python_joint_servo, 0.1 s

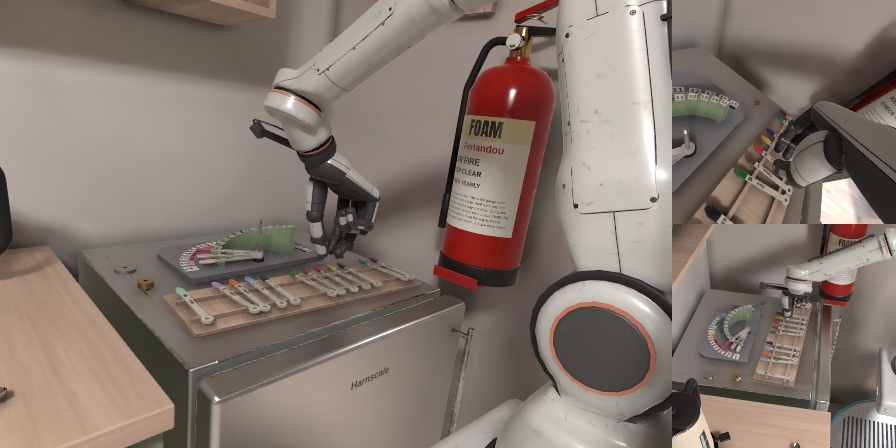R joints -6 9 111 -63 76 88, 568 -81 79, 2 1 -100, 12 -99 0, 10, tips 22 52 176, 33 84 178, 9 82 177, -14 57 93, -30 55 84. Torso joints 432. Base. Camera -49 430 321, 74 -63 -24, -62 -78 11
arm.servo_j([-0.100, 0.159, 1.944, -1.096, 1.329, 1.533])
arm.gripper.move(0.010)
arm.move_thumb(0.022, 0.052, 0.176)
arm.move_index(0.033, 0.084, 0.178)
arm.move_middle(0.009, 0.082, 0.177)
arm.move_ring(-0.014, 0.057, 0.093)
arm.move_little(-0.030, 0.055, 0.084)
torso.move(0.432)
base.move(0.000, 0.000, 0.000)

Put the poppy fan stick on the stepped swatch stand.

arm.servo_j([-0.088, 0.188, 1.963, -1.106, 1.376, 1.613])
arm.gripper.move(0.013)
arm.move_thumb(0.022, 0.049, 0.176)
arm.move_middle(0.009, 0.084, 0.178)
arm.move_ring(-0.014, 0.057, 0.094)
